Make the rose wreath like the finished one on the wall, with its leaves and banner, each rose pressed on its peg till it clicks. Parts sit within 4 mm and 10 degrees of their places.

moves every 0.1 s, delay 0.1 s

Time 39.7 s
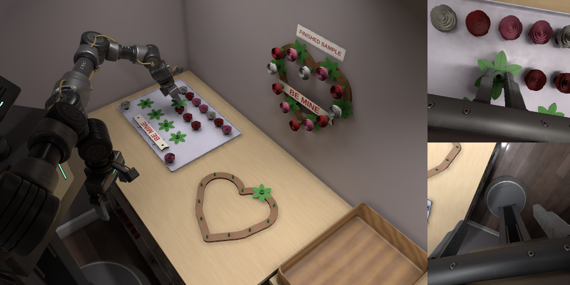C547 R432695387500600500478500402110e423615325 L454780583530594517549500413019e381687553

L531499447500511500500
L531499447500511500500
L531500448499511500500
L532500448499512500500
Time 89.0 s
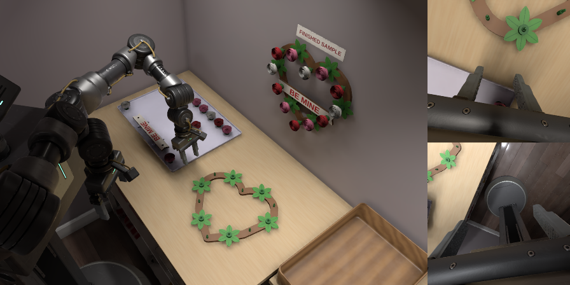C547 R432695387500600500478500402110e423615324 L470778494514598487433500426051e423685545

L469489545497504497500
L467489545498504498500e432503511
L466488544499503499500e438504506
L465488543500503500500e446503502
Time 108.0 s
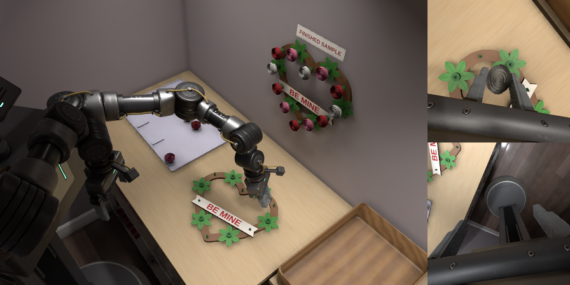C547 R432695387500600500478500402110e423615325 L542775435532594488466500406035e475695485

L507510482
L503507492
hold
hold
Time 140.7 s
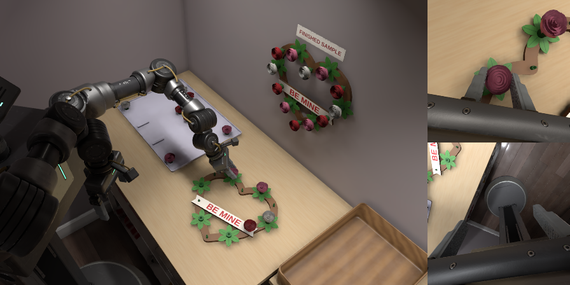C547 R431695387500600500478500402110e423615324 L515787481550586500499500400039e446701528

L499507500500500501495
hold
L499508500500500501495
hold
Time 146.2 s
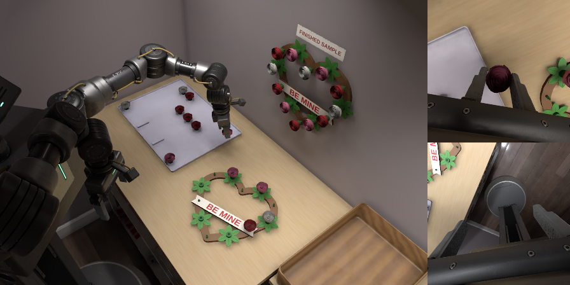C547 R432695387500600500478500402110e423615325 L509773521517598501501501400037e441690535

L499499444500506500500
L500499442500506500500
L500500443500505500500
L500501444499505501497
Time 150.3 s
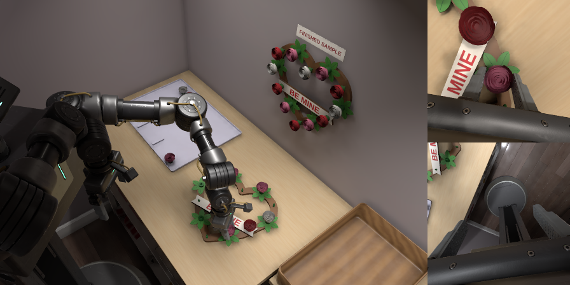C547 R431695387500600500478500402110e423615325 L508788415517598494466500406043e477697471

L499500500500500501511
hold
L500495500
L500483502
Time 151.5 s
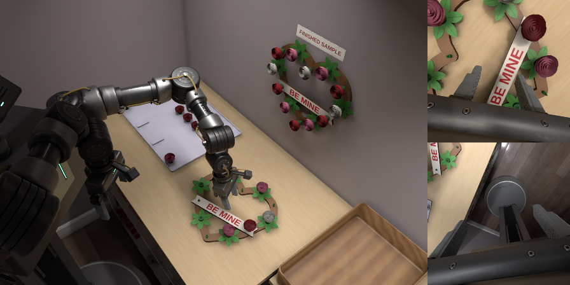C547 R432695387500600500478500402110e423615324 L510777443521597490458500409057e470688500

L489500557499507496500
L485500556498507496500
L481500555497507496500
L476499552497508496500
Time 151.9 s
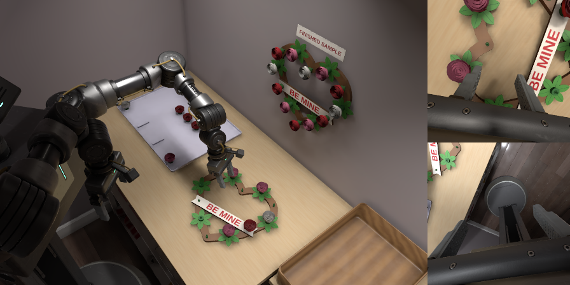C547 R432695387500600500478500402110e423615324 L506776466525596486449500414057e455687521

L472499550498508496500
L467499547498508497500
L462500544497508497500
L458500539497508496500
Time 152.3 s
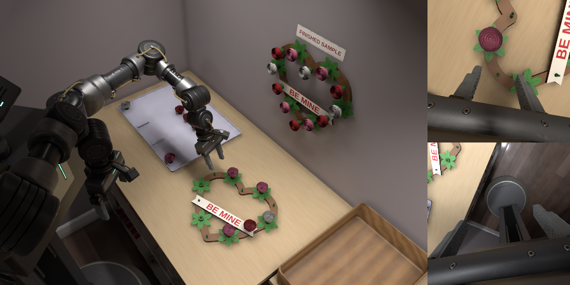C547 R432695387500600500478500402110e423615324 L496776487528594479440500420057e434687539

L455499535497509496500
L450499529496509496500
L447499523496509496500e436493515
L444501516496509497500e438495510
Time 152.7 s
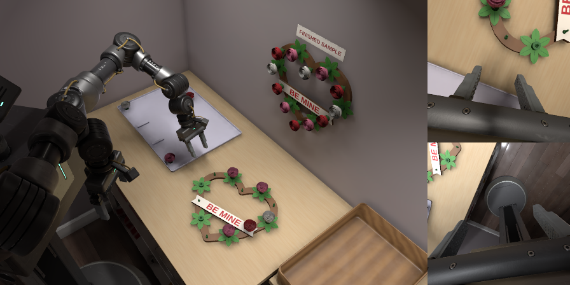C547 R432695387500600500478500402110e423615324 L478776501530591472430500428057e409685550

Re498500500 L444503510496509497500e441495507
L448507504496508497500e452495503
L455511500497507497500e463495501
L470515498498505499500
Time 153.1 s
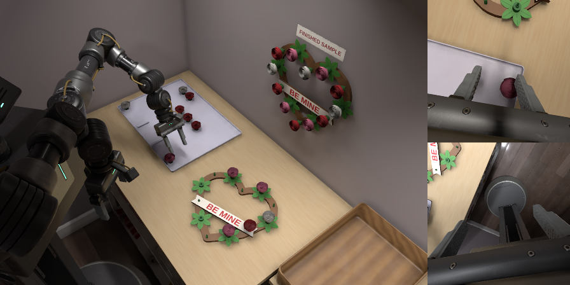C547 R432695387500600500478500402110e422615324 L455777506530588463422500437057e386683553

L484516499499503500500
L495511499499501500500
hold
hold
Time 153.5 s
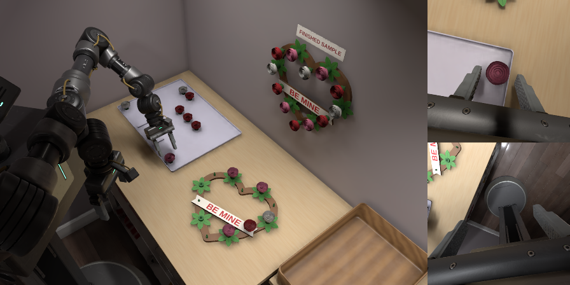C547 R432695387500600500478500402110e423615324 L447783506529587460419500441057e382683553

hold
hold
hold
L503509496
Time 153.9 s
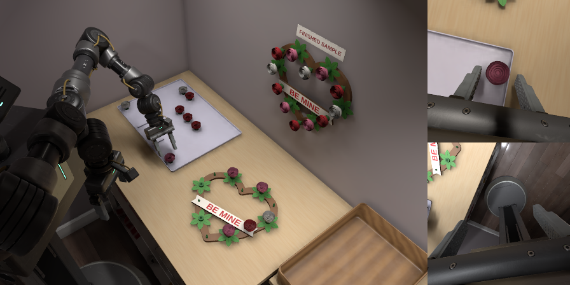C547 R432695387500600500478500402110e423615325 L447783506530587460419500441057e382683553

L505518492
L504521494
L502518498500500500481
L500510500
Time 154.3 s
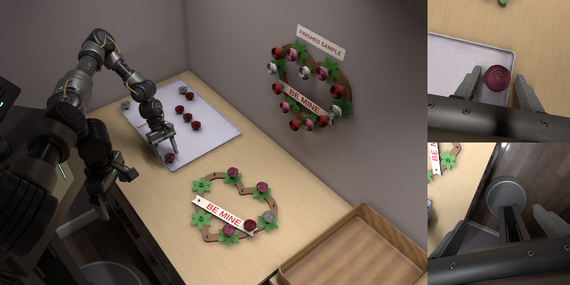C547 R432695387500600500478500402110e423615324 L448789504529587460419500441057e388684553

L499504500e507499500
Le504497500
hold
hold
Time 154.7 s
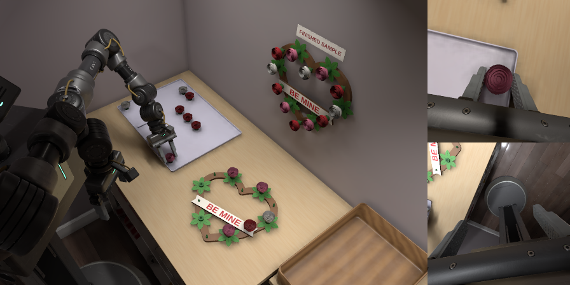C547 R432695387500600500478500402110e423615324 L448791504530586459419500441041e391684553

hold
hold
hold
hold
L500486499500500500497
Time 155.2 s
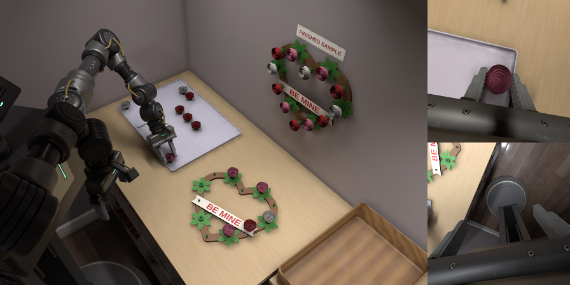C547 R432695387500600500478500402110e423615325 L448791504530587460419500441039e391684553

L502471499501500501500
L512461496504500503500
L524460491507501505500
L537471484510501507500
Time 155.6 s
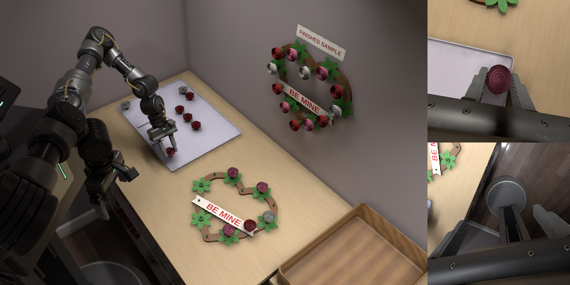C547 R431695387500600500478500402110e423615325 L451780503528589463419500441037e387682553

L546484477511500508497
L547495469510500508500
L543499463508501506500
L538499456506501504500
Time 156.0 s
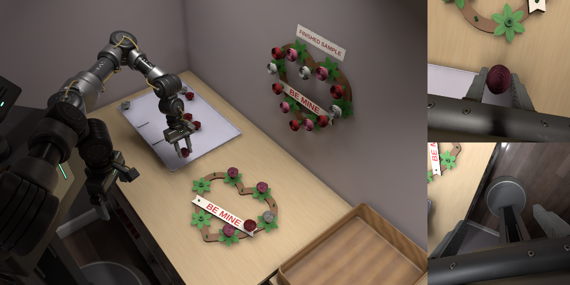C547 R432695387500600500478500402110e423615325 L468774493518595475419500441036e409685550

L532499452
L526499448500500500497e554505469
L522500446498500498500e546502470
L517500443496501497500
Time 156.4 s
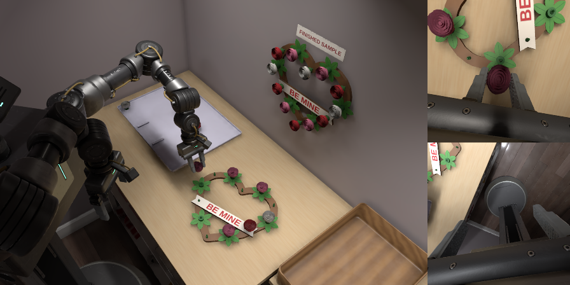C547 R432695387500600500478500402110e422615325 L481774473515596478419500442035e435688538

L511500442494501496500
L506500441493500495500
L502501440491500493500
L498503445490500493500
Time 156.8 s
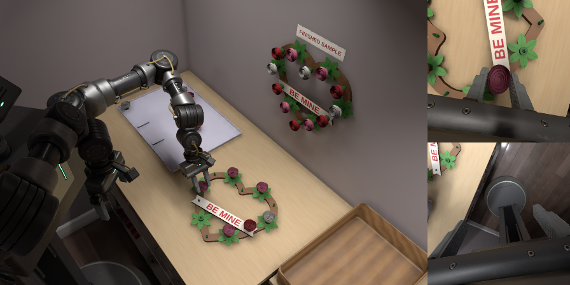C547 R432695387500600500478500402110e422615325 L485774449521593470418500442035e450691527

L495505454491501494500
L496508468493500495500
L497509480495500497500
L498506491e501506497
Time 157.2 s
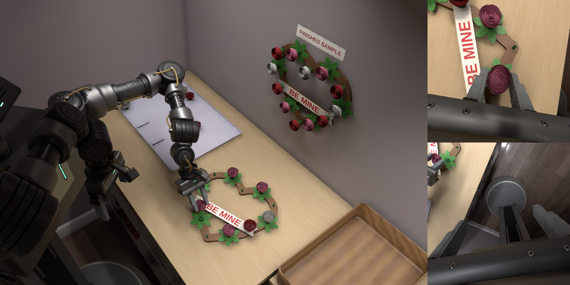C547 R432695387500600500478500402110e422615325 L483777432528587460418500442035e455698520

L499502497e501499500
hold
hold
L500506500500500499496
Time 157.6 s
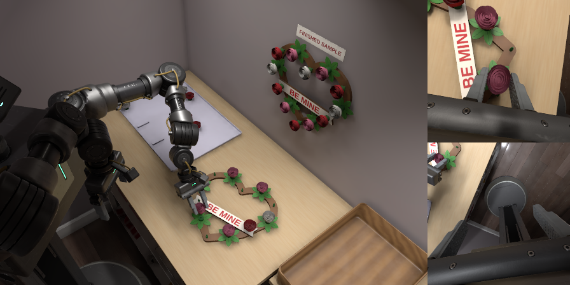C547 R432695387500600500478500402110e423615324 L483777431528587459418500443035e456699519

L500511500500500499509
L499515500
L500514500
L500514500
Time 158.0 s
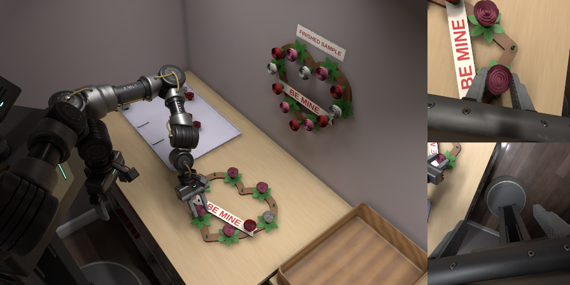C547 R432695387500600500478500402110e423615324 L483782431529587459418500443037e455702519

L500511500500500500505
L499510500500500500505
L500508500500500500505
L500508500
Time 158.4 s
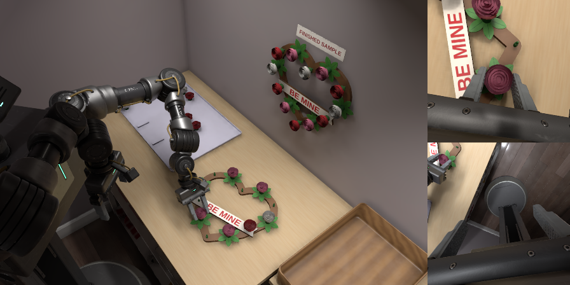C547 R432695387500600500478500402110e423615324 L483787431529586459418500443041e454705519

L500508500500500500505
L500508500
L500508500501500501500
L500508500501500501505
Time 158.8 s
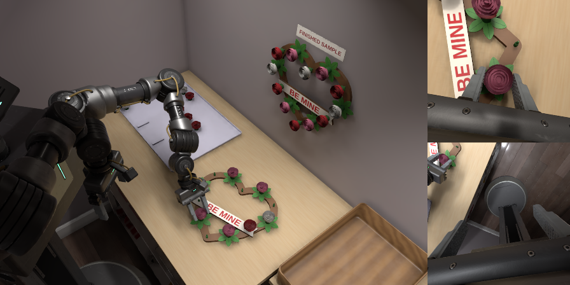C547 R431695387500600500478500402110e423615325 L483787431530586458418500443043e454706519

hold
hold
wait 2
L499503500
L499501501501500502511
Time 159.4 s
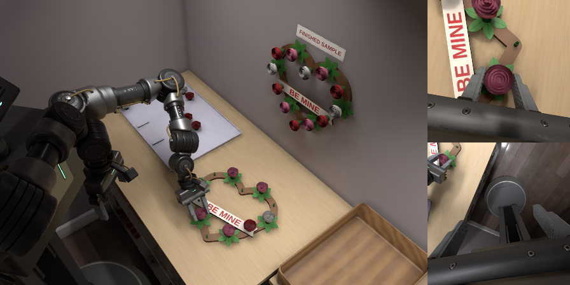C547 R431695387500600500478500402110e423615325 L483787431530586458418501442043e454706519

L499500500
hold
L500499500
L500497501
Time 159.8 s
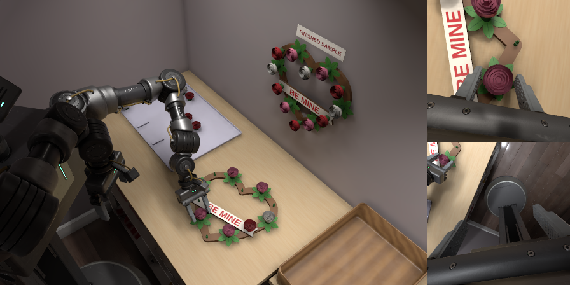C547 R432695387500600500478500402110e422615324 L483787431528587459418500442054e454706518

L500485501
L502473504
L511472519502497501500
L520479537503493502500e490476517
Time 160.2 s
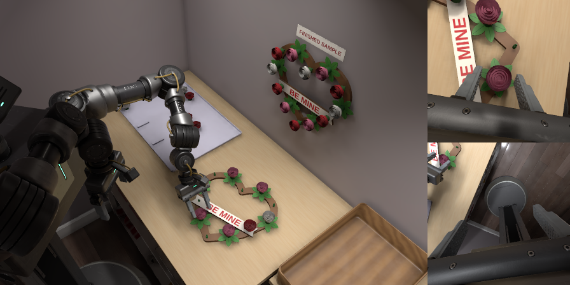C547 R432695387500600500478500402110e422615324 L484780432528587459418500442054e454702520

L525489550503491502500e483480522
L524495555503491503500e480486522
L520500558504491503500e478491522
L517499558503490503500e478490520
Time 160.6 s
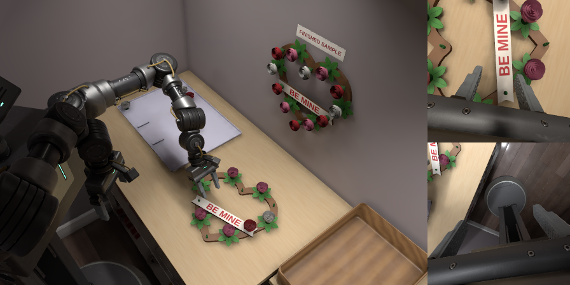C547 R432695387500600500478500402110e422615324 L493776453530589467426500433054e448695528

L512500557503491503500
L509500558503491503500
L505501559503491503500
L502501559503491503500
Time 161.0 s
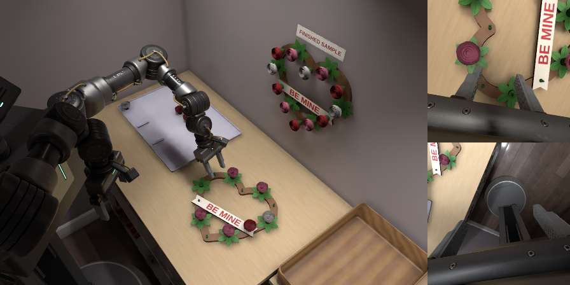C547 R432695387500600500478500402110e422615324 L498776476530592474435499424054e439691536

L498501559503491503500
L495500558503491503500
L491500558503491504500
L487500557503491504500
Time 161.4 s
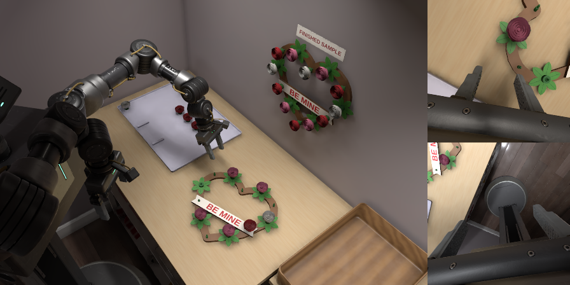C547 R432695387500600500478500402110e422615324 L497776500528594481445500416054e429689542

L484500557502491504500
L481500556502491503500
L477500555502491503500
L473500554502491504500
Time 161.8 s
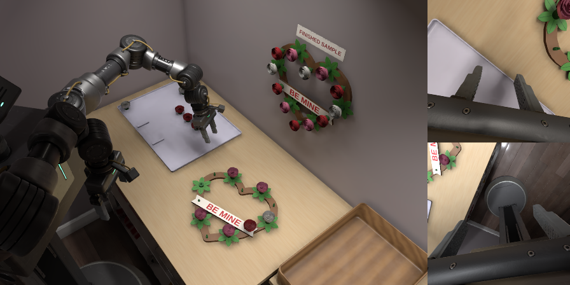C547 R432695387500600500478500402110e422615324 L491776524525596487456500410054e420687547

L470500552502491504500
L468500550502491504500
L465500547502492504500
L463500546502492504500
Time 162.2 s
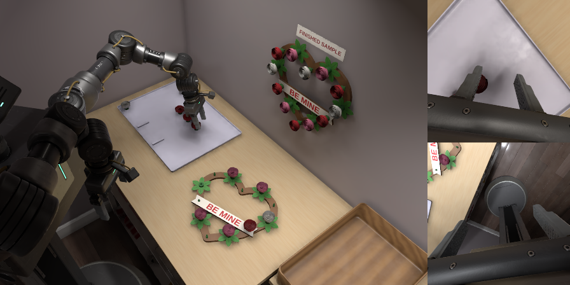C547 R432695387500600500478500402110e422615324 L479776545521597493468500405054e409684550

Re500500501 L460500544501492504500e471497505
L457500542501491504500
L456500538501491503500
L453500536501492504500
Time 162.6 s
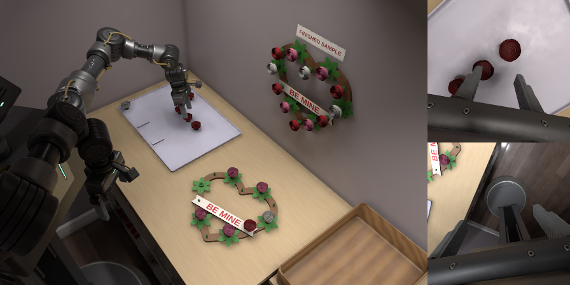C547 R432695387500600500478500402110e422615325 L462776563517599496479500402054e397683553

L451500533501492504500
L450499531501492504500
L449500529501492504500
L447500526500493503500e470495499
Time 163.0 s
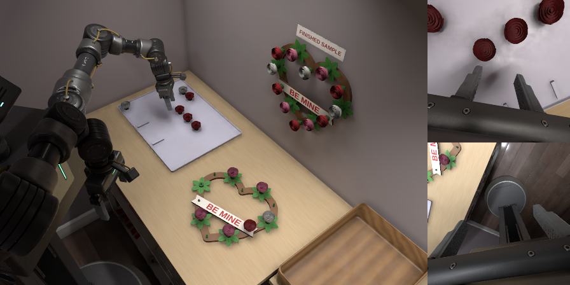C547 R432695387500600500478500402110e422615324 L442776576512599499491500400054e386679553

L445500524500493503500e469496498
L444499521500492504500
L444500517500492504500
L444500515500493504500
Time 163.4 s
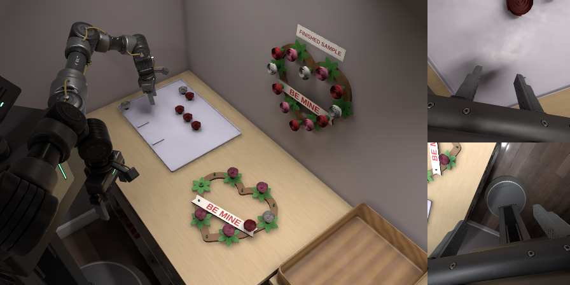C547 R432695387500600500478500402110e422615324 L420777586507600500501500400054e374677553

L442502512500493503500
L443504510500493503500
L447507507500493503500
L455510504500494503500e480505495
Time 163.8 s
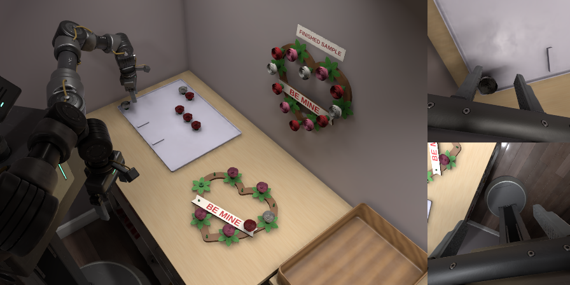C547 R432695387500600500478500402110e422615324 L397778591503600500511500401054e363674551

L470512502500496502500
L482513501
L493509500
hold
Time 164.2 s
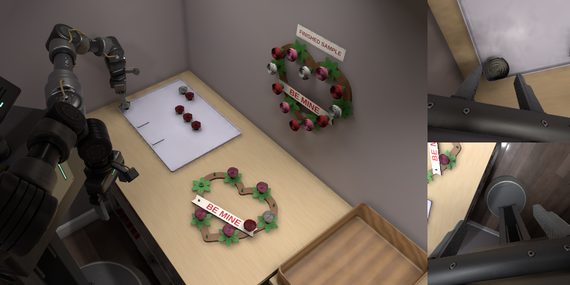C547 R432695387500600500478500402110e422615324 L386783592501600500516500401054e357677549

L500500500
L500499500
hold
L500505500
L501515501
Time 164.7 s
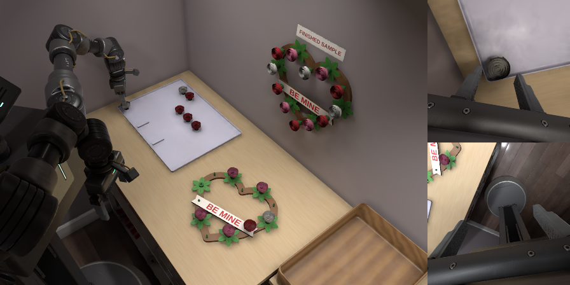C547 R432695387500600500478500402110e422615324 L385783592500600500516500401054e357677549

L501520502
L501518501
L500513500500500500483
L500506500
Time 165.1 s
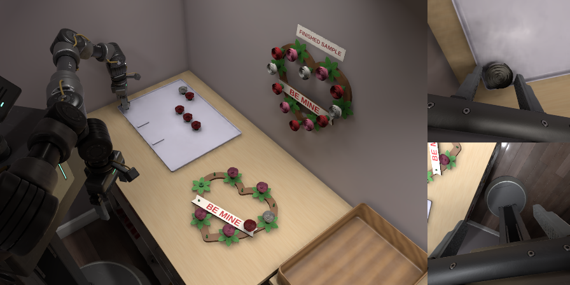C547 R432695387500600500478500402110e422615324 L386791592500600500516500401054e359682550

hold
L500500499
hold
hold
